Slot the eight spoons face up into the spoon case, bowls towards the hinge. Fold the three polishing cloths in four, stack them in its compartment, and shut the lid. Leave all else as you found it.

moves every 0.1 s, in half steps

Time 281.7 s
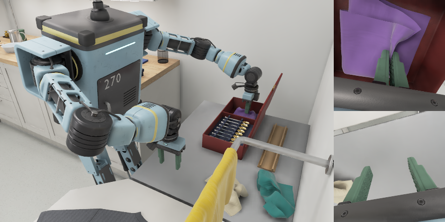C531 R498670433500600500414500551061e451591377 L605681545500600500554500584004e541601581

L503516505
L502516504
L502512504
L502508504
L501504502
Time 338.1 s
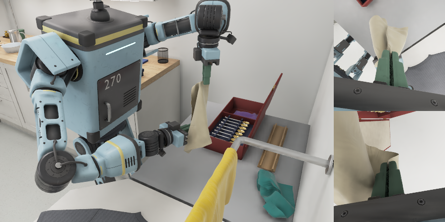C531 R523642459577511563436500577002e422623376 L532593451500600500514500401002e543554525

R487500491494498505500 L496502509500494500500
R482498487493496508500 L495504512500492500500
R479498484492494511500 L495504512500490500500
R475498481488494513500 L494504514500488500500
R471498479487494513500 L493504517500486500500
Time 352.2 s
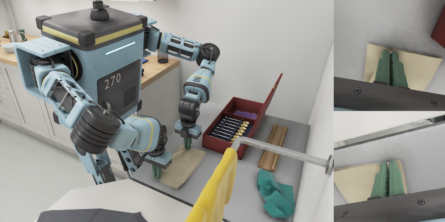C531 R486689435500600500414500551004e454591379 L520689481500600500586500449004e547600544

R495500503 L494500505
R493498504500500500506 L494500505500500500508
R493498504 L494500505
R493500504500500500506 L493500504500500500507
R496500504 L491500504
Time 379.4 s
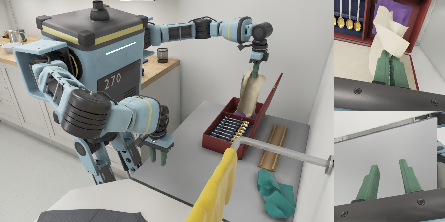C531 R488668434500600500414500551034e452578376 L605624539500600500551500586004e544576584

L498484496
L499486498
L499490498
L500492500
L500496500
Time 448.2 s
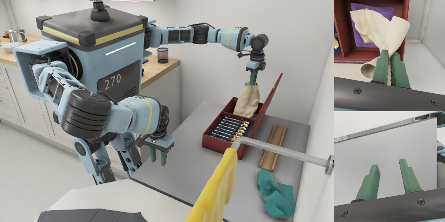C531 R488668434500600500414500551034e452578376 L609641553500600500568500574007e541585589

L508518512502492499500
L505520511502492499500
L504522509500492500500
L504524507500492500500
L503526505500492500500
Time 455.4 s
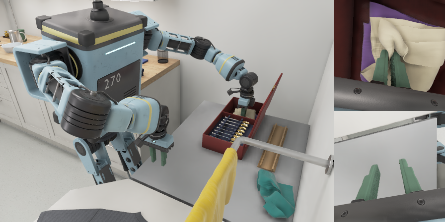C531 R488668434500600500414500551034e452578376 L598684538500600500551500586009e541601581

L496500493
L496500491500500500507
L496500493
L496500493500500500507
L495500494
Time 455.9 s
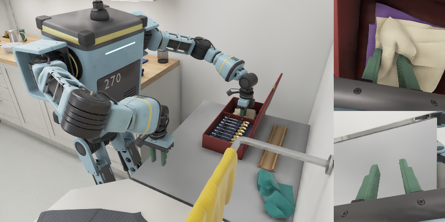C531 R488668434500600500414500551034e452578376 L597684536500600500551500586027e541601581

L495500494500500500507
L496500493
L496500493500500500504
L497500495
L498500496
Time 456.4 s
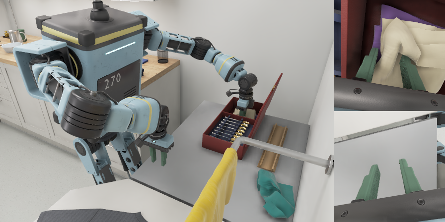C531 R488668434500600500414500551034e452578376 L596684534500600500551500586038e541601580

L498498496
L499494498
L500488500
L500484500
L500482500
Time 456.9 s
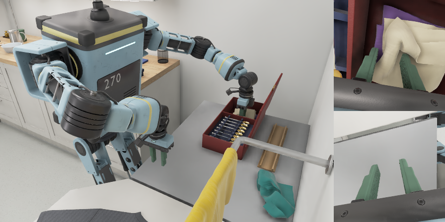C531 R488668434500600500414500551034e452578376 L596682534500600500551500586038e541600581

L503480501500500500503
L505474502
L509470504500500500503
L514466506
L515462508
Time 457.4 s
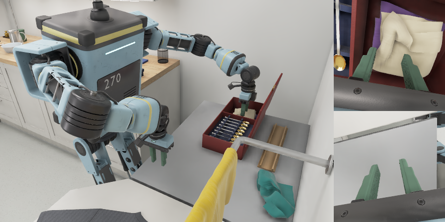C531 R488668434500600500414500551034e452578376 L598673535500600500551500586043e542597582

L518460509
L518462509500500500506e506478499
L518464509
L515466508
L510474506
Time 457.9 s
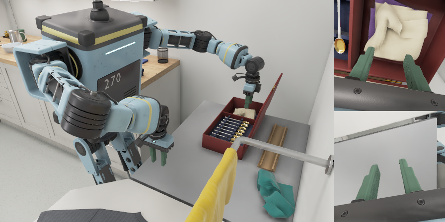C531 R488668434500600500414500551034e452578376 L603663537500600500551500586049e543593583

L508482503
L505492502
hold
hold
L498500501500504500500
L499502503500510500500
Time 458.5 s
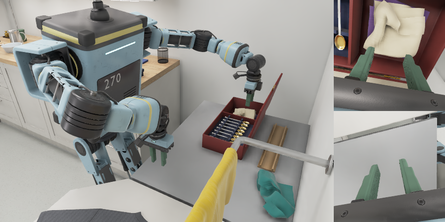C531 R488668434500600500414500551034e452578376 L603662538500600500551500586049e543592583

L500502504500516500500
L502504504500522500500
L501504506500528500500
L501504506500532500500
L502504508500534500500
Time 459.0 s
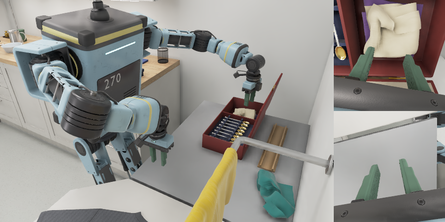C531 R488668434500600500414500551034e452578376 L603663539500600500570500571049e543592583

L502504508500534500500
L502504508500534500500
L501504506500534500500
L499504507500534500500
L500504509500534500497
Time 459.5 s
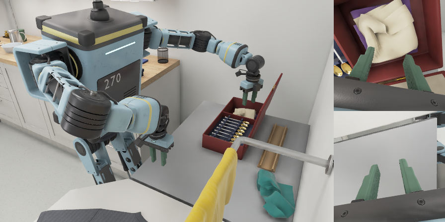C531 R488668434500600500414500551034e452578376 L604664541500600500588500548049e542593584

L502504508500534500500
L502504508500532500500
L502504508500532500500
L502504508500534500500e501494502
L501504506500534500500
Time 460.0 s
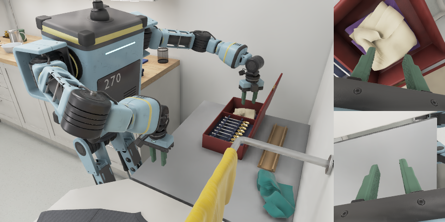C531 R488668434500600500414500551034e452578376 L604665543500600500599500514046e542592585

L501504506500534500500
L500504509500532500500
L500504509498532501500
L501504506498534501500
L501504506500534500500
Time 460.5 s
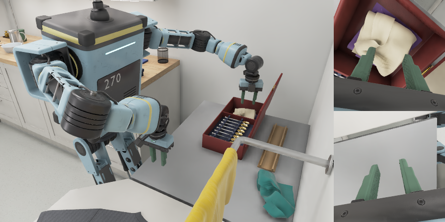C531 R488668434500600500414500551034e452578376 L604666545500600500598500481046e541593586

L501504506500534500500
L502504508500534500497
L501504506500530500500
L501502506500524500500
L500502504500516500500
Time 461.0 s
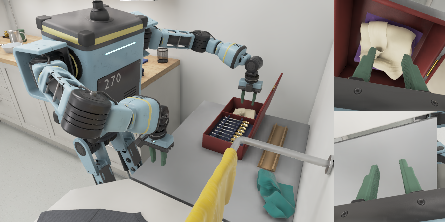C531 R488668434500600500414500551034e452578376 L605667547500600500588500453043e541593586

L501502502500510500500
L500500500500506500500
hold
hold
hold
L499502498500494500500
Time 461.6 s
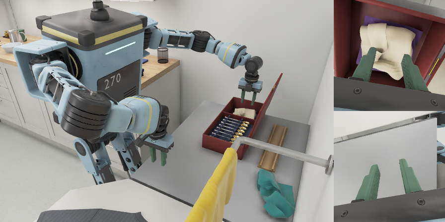C531 R488668434500600500414500551034e452578376 L605667548500600500586500449043e541593586

L498502496500488500500
L497502495500480500500
L496504491500474500500
L495506489500470500500e503496496
L495506489500468500500
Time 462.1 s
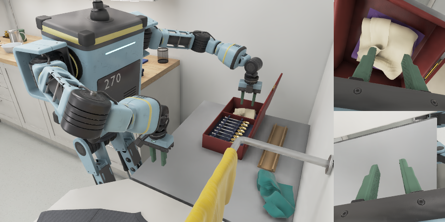C531 R488668434500600500414500551034e452578376 L604668546500600500593500464043e541593586

L495502489500466500500
L493504490500466500500
L496506491502466499500
L496506491502466499500
L495504489500468500500
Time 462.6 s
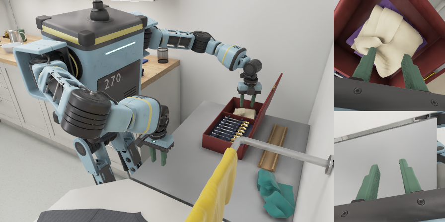C531 R488668434500600500414500551034e452578376 L602669543500600500600500500043e541594585

L495504489500468500500
L495504489500466500500
L493506490500466500500
L494506492500466500500
L496504491500466500500
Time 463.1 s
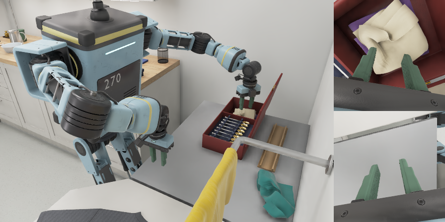C531 R488668434500600500414500551034e452578376 L601671540500600500595500532043e541595585

L496504488500468500500
L494504487500468500500
L495504489500466500500e503496496
L496504491500466500500
L495504489500466500500
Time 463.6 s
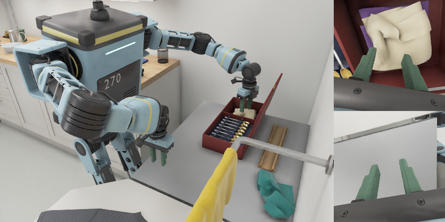C531 R488668434500600500414500551034e452578376 L599672537500600500580500560043e542595583

L493506490500468500500
L493506490500468500500
L496506491500466500500
L496508491500470500500
L496510493500476500500
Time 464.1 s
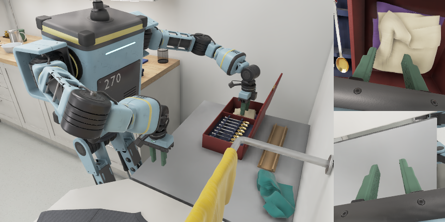C531 R488668434500600500414500551034e452578376 L598673535500600500558500582043e542597583

L497516495500486500500
L498522496500494500500
L499524498
L500524500
L500522500500500500500
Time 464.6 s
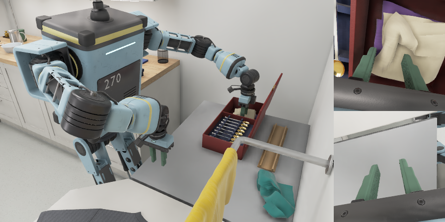C531 R488668434500600500414500551034e452578376 L597678534500600500552500586043e542599581

L500520500
L499516498
L499512498
L500508500
L501506502
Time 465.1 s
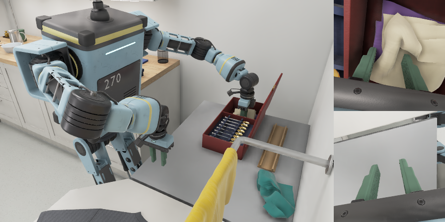C531 R488668434500600500414500551034e452578376 L597683533500600500552500586043e542601579

hold
hold
L500500500500500500491
hold
hold
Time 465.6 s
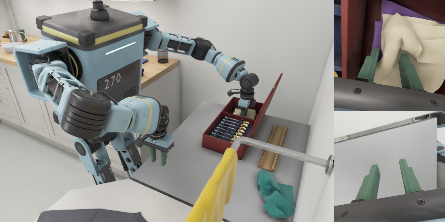C531 R488668434500600500414500551034e452578376 L597684534500600500552500586034e542602579

hold
L499500498500500500491
hold
L500500500
L501500502500500500490
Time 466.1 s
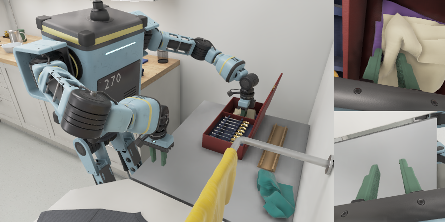C531 R488668434500600500414500551034e452578376 L597684533500600500552500586025e542602579

hold
L500500500
hold
L500500500500500500492
hold
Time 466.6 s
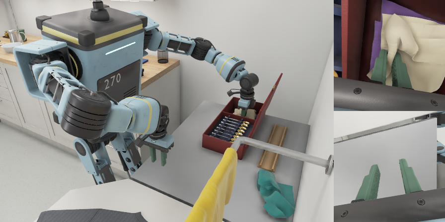C531 R488668434500600500414500551034e452578376 L597684534500600500552500586010e542602579

L500500500500500500495
L500500500500500500495
L500500500500500500495
L500498500
L500494500
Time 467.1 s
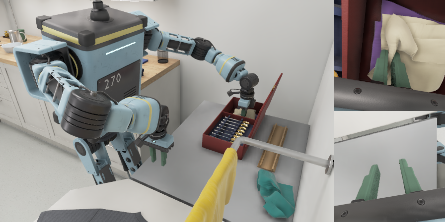C531 R488668434500600500414500551034e452578376 L597683534500600500552500586007e542602579

L501490502
L501486502
L501482502
L502478504
L504478503
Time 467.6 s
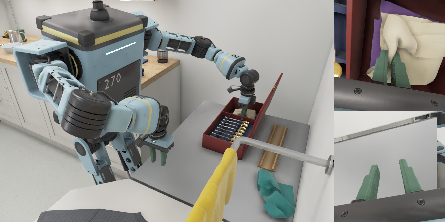C531 R488668434500600500414500551034e452578376 L598679534500600500552500586007e542600581

L503480501e503484505
L501482502
L502484504
L501488502
L500492500
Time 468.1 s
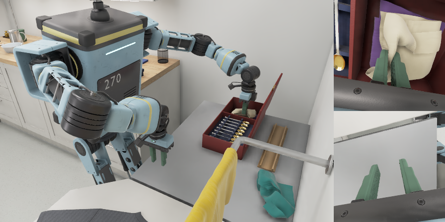C531 R488668434500600500414500551034e452578376 L598674535500600500552500586007e542597582

hold
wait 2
L501498502
L502494504
L502486504
L503480505
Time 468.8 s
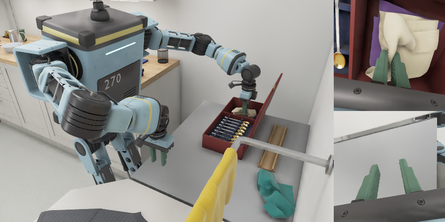C531 R488668434500600500414500551034e452578376 L598673535500600500552500586007e542596583

L506476508
L506472508
L504468509
L504466509
L507466510
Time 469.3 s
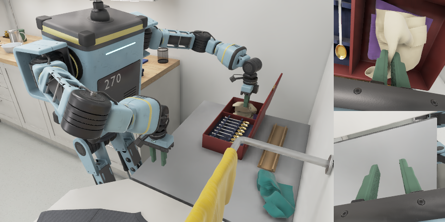C531 R488668434500600500414500551034e452578376 L600664538500600500552500586007e542593585

L507466510
L504464509
L504462507
L504460504
L504460503
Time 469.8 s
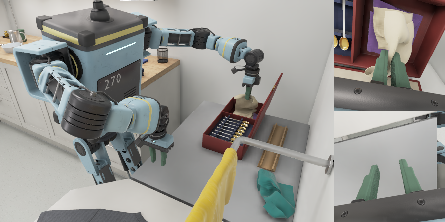C531 R488668434500600500414500551034e452578376 L601655540500600500551500586007e541589587

L501458502
L500456500
L500456500
L500458500e501478502
L501456502500502500500
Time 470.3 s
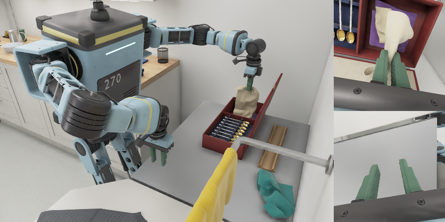C531 R488668434500600500414500551034e452578376 L601642540500600500552500586007e541585588

L501454502
L499458503501504502500
L498456501500506500500
L498456501500508500500
L499454503500508500500
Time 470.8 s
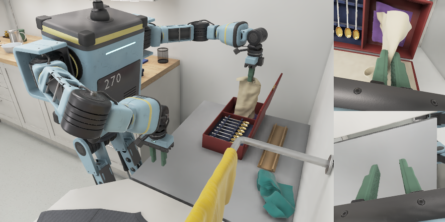C531 R488668434500600500414500551034e452578376 L601630541500600500556500583007e541581589

L499456503500508500500
L499456503500508500500
L498456501500508500500
L498456501500508500500
L496462504501508502500
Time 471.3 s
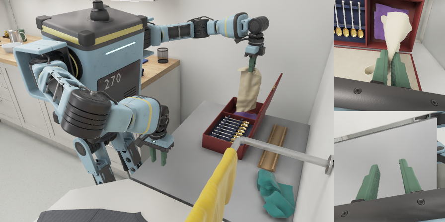C531 R488668434500600500414500551034e452578376 L601619541500600500561500579007e542577589

L493466508500508500500
L487472513500508500500
L481478521500508500500
L475486526500510500500
L470494530500510500500
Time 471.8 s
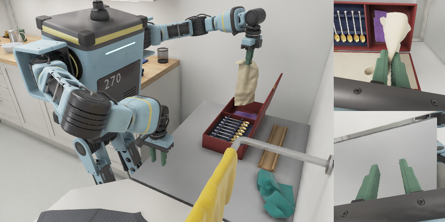C531 R488668434500600500414500551034e452578376 L596610546500600500568500573007e539575593

L468498534501510502500
L468498534499510503500
L466498535498510501500
L466500535500508500500
L466500535500508500500
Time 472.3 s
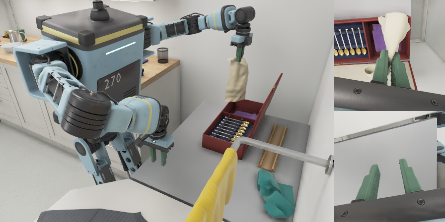C531 R488668434500600500414500551034e452578376 L588610554500600500574500567007e532576604

L466500535501510502500
L466498535501510502500
L466500535500510500500
L469502531498510501500
L470504530498508501500
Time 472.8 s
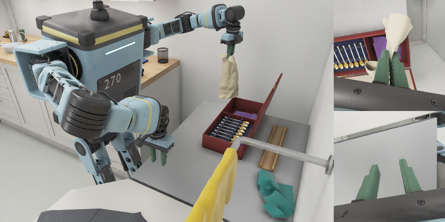C531 R488668434500600500414500551034e452578376 L578610564500600500580500560004e522576614

L474508529500508500490
L479512526500508500500
L482516522501506502500
L483518520501506502500
L487520518500506500500
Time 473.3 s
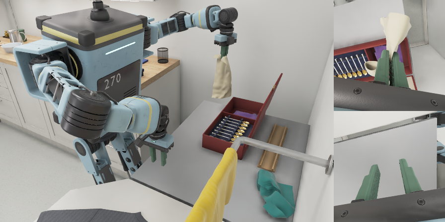C531 R488668434500600500414500551034e452578376 L571614571500600500585500553004e515575620

L488520517500506500500
L494512510
hold
L500500500
hold
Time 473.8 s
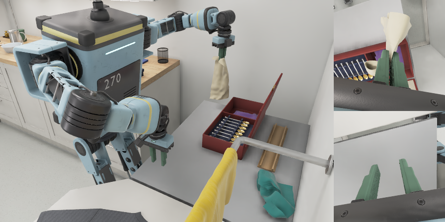C531 R488668434500600500414500551034e452578376 L570616574500600500586500551004e512575622

hold
L496510504499502498500
L491520509499504498500
L490524507500504500500
L490524503
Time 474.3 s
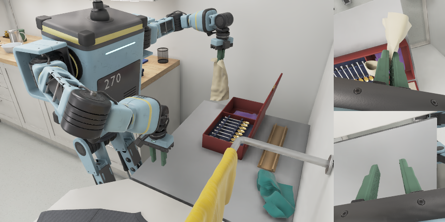C531 R488668434500600500414500551034e452578376 L568620575500600500587500549004e510575623

L492524497
L493524495
L494524492
L493522490
L492520488
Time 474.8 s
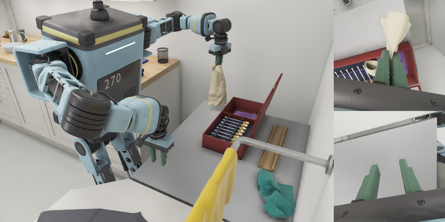C531 R488668434500600500414500551034e452578376 L566627573500600500587500549004e509575624

L490518485498498501500
L488516481498496501500
L487514479500496500500
L484514477500494500500
L483514475500492500500
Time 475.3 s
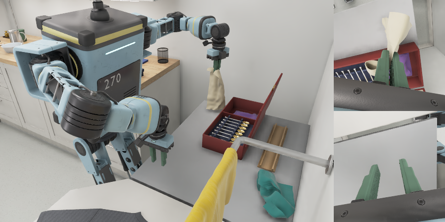C531 R488668434500600500414500551034e452578376 L564631569500600500586500552004e510575623

L483512475500492500500
L484512472500492500500
L483514470500492500500
L481516471500490500500
L480516470500490500500
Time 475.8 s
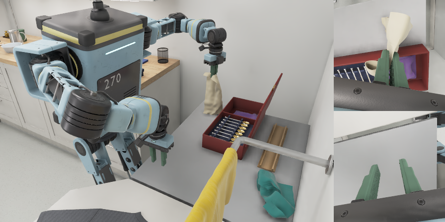C531 R488668434500600500414500551034e452578376 L558635560500600500580500560004e512576622

L480516470500490500500
L480516470500490500500
L480518470500490500500
L481520471502490499500
L479520472502490499500
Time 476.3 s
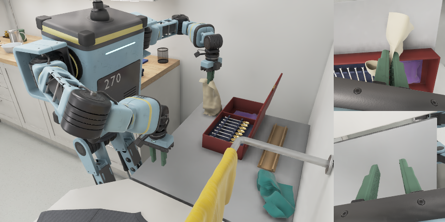C531 R488668434500600500414500551034e452578376 L554639553500600500575499566004e516578619

L481520471504490498500
L481522471504490496500
L481524471504492496500e525506479
L480524470504492496500
L483524470504492496500
